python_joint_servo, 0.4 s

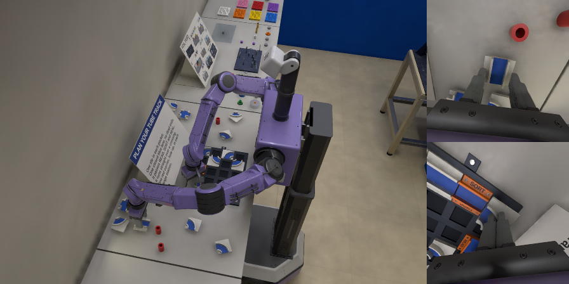R joints 117 -20 60 79 -33 -71 146, 378 171 61, 0 0 -100, 70 71 0, 6. L joints 120 51 36 84 -45 -76 39, 550 395 45, 0 0 -100, 0 100 0, 44. Torso joints 697. Base. Camera 128 1169 1425, 11 -68 -73, -98 -20 3
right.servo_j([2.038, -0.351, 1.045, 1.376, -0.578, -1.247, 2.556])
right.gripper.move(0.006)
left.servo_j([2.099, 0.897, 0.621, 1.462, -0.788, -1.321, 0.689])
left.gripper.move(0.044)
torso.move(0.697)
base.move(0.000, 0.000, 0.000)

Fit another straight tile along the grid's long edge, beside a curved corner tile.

right.servo_j([2.000, -0.374, 1.004, 1.363, -0.609, -1.198, 2.534])
right.gripper.move(0.000)
left.servo_j([2.060, 0.885, 0.617, 1.448, -0.804, -1.274, 0.671])
